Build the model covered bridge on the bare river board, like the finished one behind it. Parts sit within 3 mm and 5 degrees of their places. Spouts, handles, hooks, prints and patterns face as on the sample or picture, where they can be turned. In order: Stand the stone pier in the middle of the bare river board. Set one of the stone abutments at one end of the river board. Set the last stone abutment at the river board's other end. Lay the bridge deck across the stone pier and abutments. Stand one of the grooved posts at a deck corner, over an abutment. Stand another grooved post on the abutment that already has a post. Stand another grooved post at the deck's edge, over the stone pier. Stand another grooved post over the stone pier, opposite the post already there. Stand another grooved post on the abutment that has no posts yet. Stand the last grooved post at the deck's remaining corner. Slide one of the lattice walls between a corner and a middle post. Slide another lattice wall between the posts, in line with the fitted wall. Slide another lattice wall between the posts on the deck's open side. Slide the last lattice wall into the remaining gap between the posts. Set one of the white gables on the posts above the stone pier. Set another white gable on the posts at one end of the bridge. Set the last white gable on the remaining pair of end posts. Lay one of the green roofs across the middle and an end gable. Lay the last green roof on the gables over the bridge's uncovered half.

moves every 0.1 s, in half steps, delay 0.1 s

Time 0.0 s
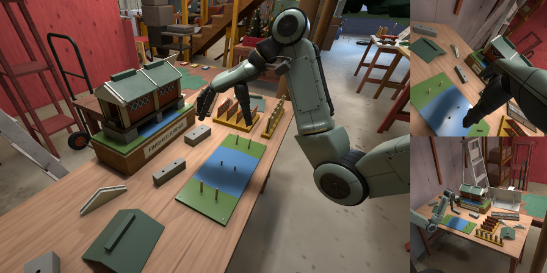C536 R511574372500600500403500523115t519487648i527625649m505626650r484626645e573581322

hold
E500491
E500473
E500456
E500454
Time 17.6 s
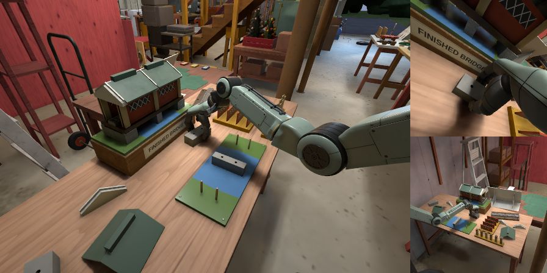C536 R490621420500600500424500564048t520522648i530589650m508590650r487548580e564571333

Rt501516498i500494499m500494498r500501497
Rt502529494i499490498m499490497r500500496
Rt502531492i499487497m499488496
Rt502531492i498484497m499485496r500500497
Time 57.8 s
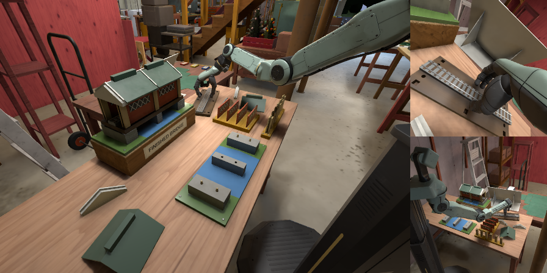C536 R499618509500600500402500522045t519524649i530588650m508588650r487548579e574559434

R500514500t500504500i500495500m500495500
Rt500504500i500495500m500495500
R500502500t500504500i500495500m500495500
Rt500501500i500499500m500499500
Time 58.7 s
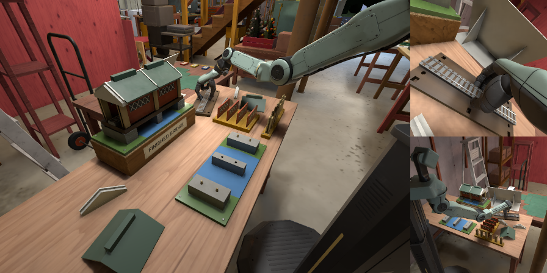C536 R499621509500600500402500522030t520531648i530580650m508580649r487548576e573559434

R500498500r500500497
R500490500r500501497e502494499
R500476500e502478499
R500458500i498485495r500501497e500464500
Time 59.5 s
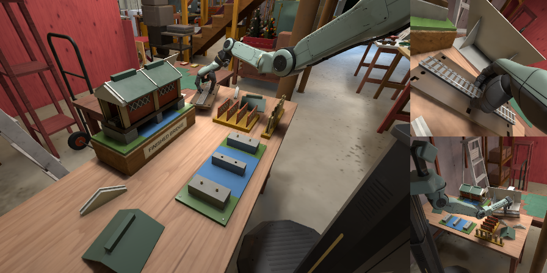C536 R499609509500600500402500522030t520531648i530580650m509580650r487550569e574550434

R500464500r500501499e502464499
R502464499e502464499
R502462499e502464499
R500466500e500464500
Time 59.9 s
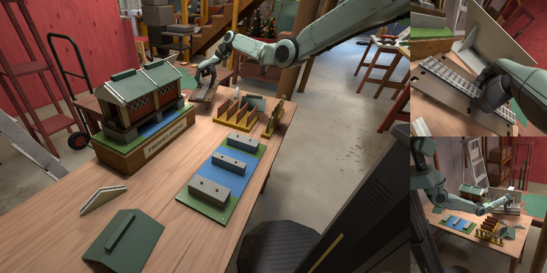C536 R499602509500600500402500522030t520531648i530580650m509580650r486551568e574542434

R500480500e500468500
Re500484500
hold
R500496500
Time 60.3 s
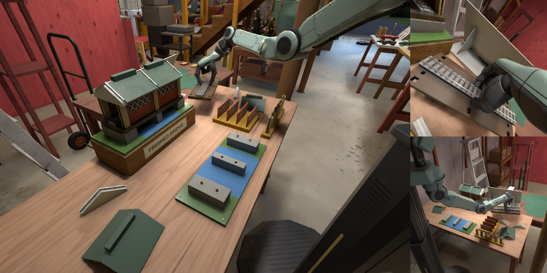C536 R499599509500600500402500522030t520531648i530580650m509580650r487551568e574536434

hold
hold
R506492491
R514488481
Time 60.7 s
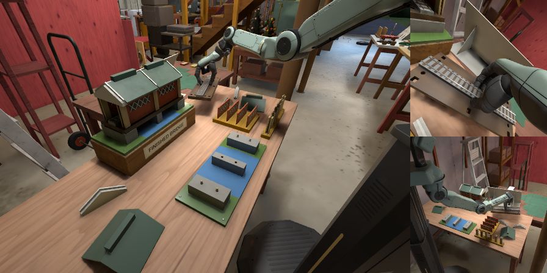C536 R499598509500600500402500522030t520531648i530580650m509580650r486551568e574536434

R525484469
R535476458
R539474453
R539474453
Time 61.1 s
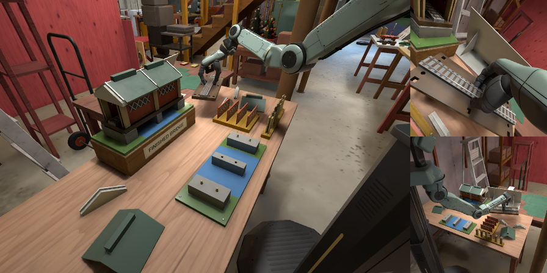C536 R505595502500600500402500522030t520531648i530580650m509580650r486551568e578545427

R531478460
R522484471
R511490483
hold
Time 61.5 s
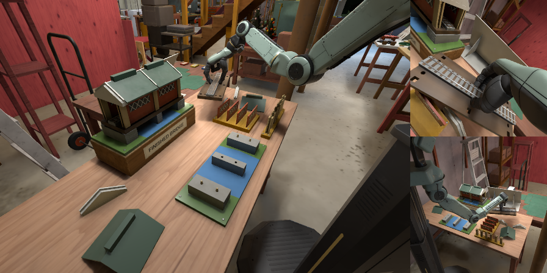C536 R511591494500600500402500522030t520531648i530580650m509580650r487551568e583553420

hold
R500498500
B496500501
B488500503
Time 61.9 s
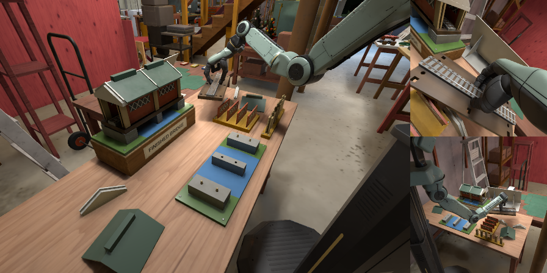C536 R511591494500600500402500522030t520531648i530580650m509580650r487551568e584553419

B476500506
B465500508
B456500510
B450499512
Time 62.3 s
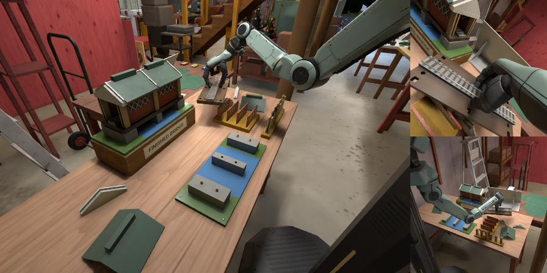C536 R510591480500600499402500520030t520531648i530580650m509580650r487551568e583553409

B446499513
B446499511
B449500510
B453500510
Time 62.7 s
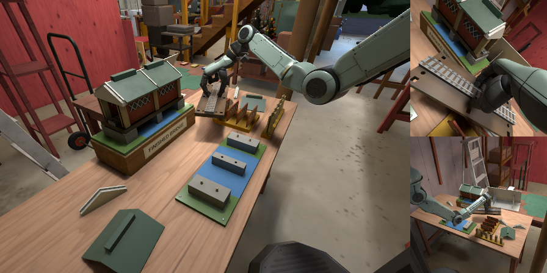C536 R507591451500600500401500516030t520531648i530580650m509580650r487551568e583553384

B461500509
B471500508
B482500505
hold
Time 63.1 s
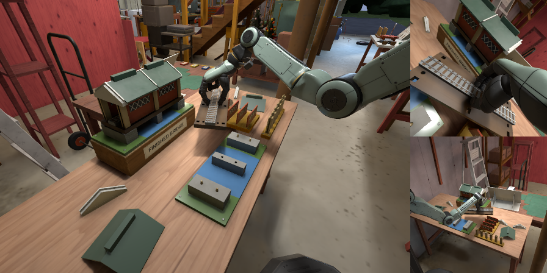C536 R506591432500600500401500514030t520531648i530580650m509580650r487551568e584553366

hold
hold
hold
hold
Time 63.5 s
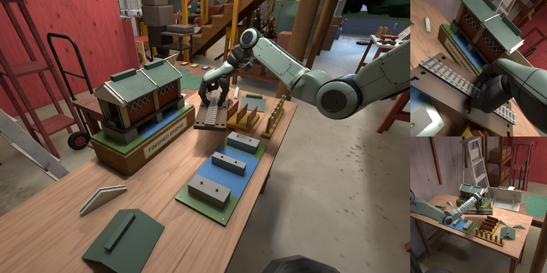C536 R506591433500600500401500513030t520531648i530580650m509580650r487551568e584553364

hold
hold
hold
R506498481500504500500
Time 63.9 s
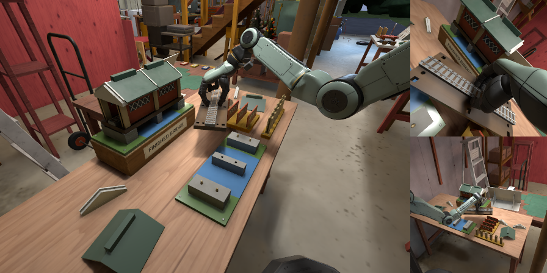C536 R506591432500600500401500513030t520531648i530580650m509580650r487551568e584553364

R509498454500508500500
R515500426500514500500
R518500408500518500500
R521502400500520500500
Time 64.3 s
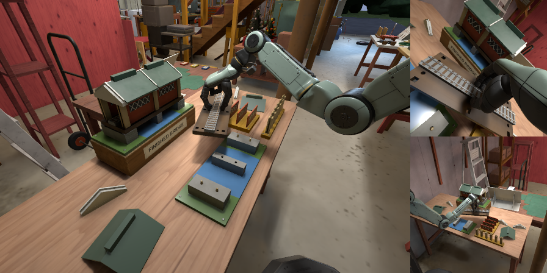C536 R508591420500600500402500522030t520531648i530580650m509580650r487551568e588559356

R520502398500520500500
R521502396499520498500
R520502394497520499500
R520502394497520499500
